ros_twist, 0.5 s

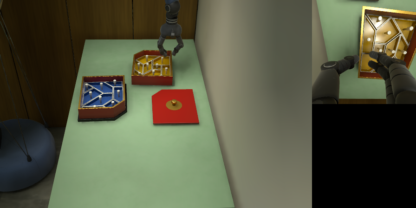R 1005 -260 926, -2 1 -100, -98 21 2, 25, tips 0 -25 176, 15 24 178, -15 23 178. Base. Camera 520 -1939 1955, 19 76 -62, 97 -23 2

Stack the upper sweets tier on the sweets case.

twist: {linear: {x: 0.017, y: -0.016, z: 0.002}, angular: {x: 0.01, y: 0.01, z: -0.03}}
gripper: {position: 0.026}
thumb: {thumb_x: 0.000, thumb_y: 0.000, thumb_z: 0.000}
index: {index_x: 0.000, index_y: 0.000, index_z: 0.000}
middle: {middle_x: 0.000, middle_y: 0.000, middle_z: 0.000}
cmd_vel: {linear: {x: 0.000, y: 0.000}, angular: {z: 0.000}}
